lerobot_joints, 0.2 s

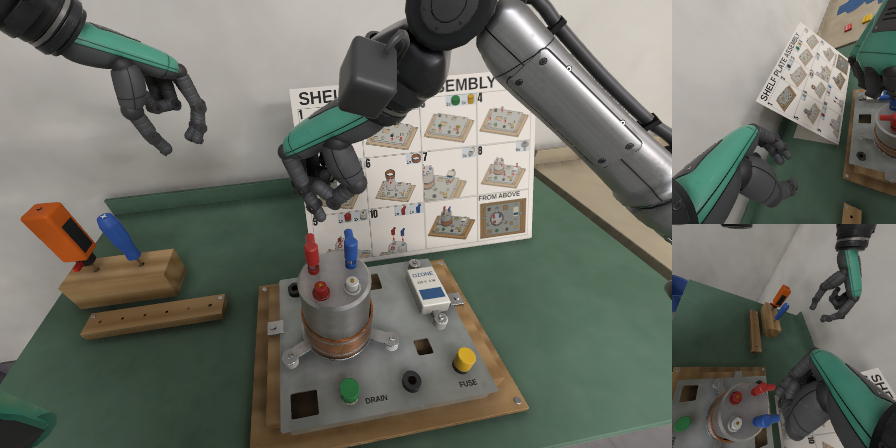R joints 84 11 -54 104 79 -89 5, 386 119 283, -1 -2 -100, 18 98 -2, 0, tips 21 44 80, 17 49 125, 6 44 74, -10 40 66, -22 39 59. L joints 59 85 -17 117 96 -85 12, 431 332 334, 0 -1 -100, -94 34 0, 26, tips 15 -26 124, 24 -67 125, 6 -67 125, -10 -40 66, -21 -40 59. Torso joints 234. Base. Head 16 34. Camera 144 25 492, 71 23 -66, 27 -96 -4
{"right_j1.pos": 83.6, "right_j2.pos": 11.0, "right_j3.pos": -54.4, "right_j4.pos": 103.9, "right_j5.pos": 79.1, "right_j6.pos": -88.9, "right_j7.pos": 5.4, "right_grip.pos": 0, "right_thumb_x.pos": 21.3, "right_thumb_y.pos": 44.4, "right_thumb_z.pos": 80.2, "right_index_x.pos": 16.9, "right_index_y.pos": 49.2, "right_index_z.pos": 124.9, "right_middle_x.pos": 5.8, "right_middle_y.pos": 43.8, "right_middle_z.pos": 74.2, "right_ring_x.pos": -10.0, "right_ring_y.pos": 40.1, "right_ring_z.pos": 66.2, "right_little_x.pos": -22.1, "right_little_y.pos": 38.5, "right_little_z.pos": 59.4, "left_j1.pos": 58.7, "left_j2.pos": 85.3, "left_j3.pos": -17.1, "left_j4.pos": 116.9, "left_j5.pos": 96.1, "left_j6.pos": -85.0, "left_j7.pos": 11.7, "left_grip.pos": 27, "left_thumb_x.pos": 15.0, "left_thumb_y.pos": -26.0, "left_thumb_z.pos": 124.5, "left_index_x.pos": 23.8, "left_index_y.pos": -67.3, "left_index_z.pos": 125.4, "left_middle_x.pos": 6.3, "left_middle_y.pos": -66.9, "left_middle_z.pos": 125.1, "left_ring_x.pos": -9.7, "left_ring_y.pos": -40.0, "left_ring_z.pos": 65.8, "left_little_x.pos": -21.1, "left_little_y.pos": -39.5, "left_little_z.pos": 59.0, "t1.pos": 233.9, "forward.pos": 0.0, "left.pos": 0.0, "turn_left.pos": 0.0, "pan.pos": 16.0, "tilt.pos": 34.1}

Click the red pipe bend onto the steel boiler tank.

{"right_j1.pos": 85.0, "right_j2.pos": 8.5, "right_j3.pos": -55.2, "right_j4.pos": 100.7, "right_j5.pos": 81.6, "right_j6.pos": -88.4, "right_j7.pos": 1.7, "right_grip.pos": 0, "right_thumb_x.pos": 21.9, "right_thumb_y.pos": 45.0, "right_thumb_z.pos": 81.0, "right_index_x.pos": 16.7, "right_index_y.pos": 48.6, "right_index_z.pos": 124.4, "right_middle_x.pos": 5.8, "right_middle_y.pos": 43.8, "right_middle_z.pos": 74.1, "right_ring_x.pos": -10.0, "right_ring_y.pos": 40.1, "right_ring_z.pos": 66.1, "right_little_x.pos": -22.1, "right_little_y.pos": 38.5, "right_little_z.pos": 59.3, "left_j1.pos": 58.5, "left_j2.pos": 85.4, "left_j3.pos": -17.3, "left_j4.pos": 116.9, "left_j5.pos": 96.0, "left_j6.pos": -84.8, "left_j7.pos": 11.8, "left_grip.pos": 27, "left_thumb_x.pos": 15.2, "left_thumb_y.pos": -26.1, "left_thumb_z.pos": 124.5, "left_index_x.pos": 23.7, "left_index_y.pos": -66.9, "left_index_z.pos": 125.4, "left_middle_x.pos": 6.2, "left_middle_y.pos": -67.0, "left_middle_z.pos": 125.1, "left_ring_x.pos": -9.7, "left_ring_y.pos": -39.9, "left_ring_z.pos": 65.7, "left_little_x.pos": -20.8, "left_little_y.pos": -39.5, "left_little_z.pos": 59.1, "t1.pos": 235.0, "forward.pos": 0.0, "left.pos": 0.1, "turn_left.pos": 0.0, "pan.pos": 16.1, "tilt.pos": 34.1}
